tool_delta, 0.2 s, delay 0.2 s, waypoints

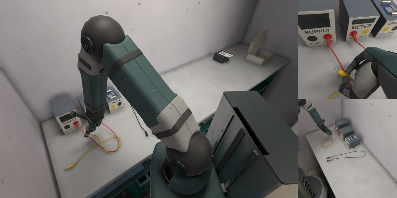R -307 681 482, -41 83 -38, 5 44 90, 0, tips 18 35 106, 19 55 108, 7 46 62. Base. Camera 758, 1 66 75, 100 -1 0

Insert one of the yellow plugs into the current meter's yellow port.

R490575461500513564500t503522486i504480485m500500500 B500500500
